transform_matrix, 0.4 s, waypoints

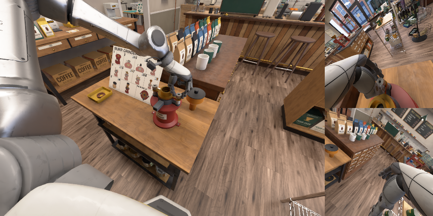R 406 -389 444, 0 0 -100, 100 0 0, 104, tips 9 -10 133, 25 112 135, 7 113 135, -11 113 131. L 532 138 215, 0 0 -100, -33 94 0, 20, tips 15 -30 134, 26 -66 136, 7 -68 136, -11 -44 71. Base. Head 25 45. Camera 128 33 545, 64 30 -71, 42 -91 0
right matrix: -0.001 1.000 -0.002 0.406 1.000 0.001 0.002 -0.389 0.002 -0.002 -1.000 0.444; gripper: 0.104; thumb: 0.009 -0.010 0.133; index: 0.025 0.112 0.135; middle: 0.007 0.113 0.135; ring: -0.011 0.113 0.131
left matrix: -0.943 -0.334 -0.002 0.532 -0.334 0.943 -0.002 0.138 0.002 -0.001 -1.000 0.215; gripper: 0.020; thumb: 0.015 -0.030 0.134; index: 0.026 -0.066 0.136; middle: 0.007 -0.068 0.136; ring: -0.011 -0.044 0.071
base: 0.000 0.000 0.000
head: 0.433 0.791

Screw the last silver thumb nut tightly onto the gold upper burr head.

right matrix: -0.001 1.000 -0.003 0.406 1.000 0.001 0.003 -0.389 0.003 -0.003 -1.000 0.444
left matrix: -0.994 -0.107 0.004 0.533 -0.107 0.994 0.003 0.140 -0.005 0.003 -1.000 0.215; gripper: 0.002; thumb: 0.018 -0.057 0.125; index: 0.024 -0.054 0.131; middle: 0.006 -0.056 0.130; ring: -0.011 -0.044 0.066
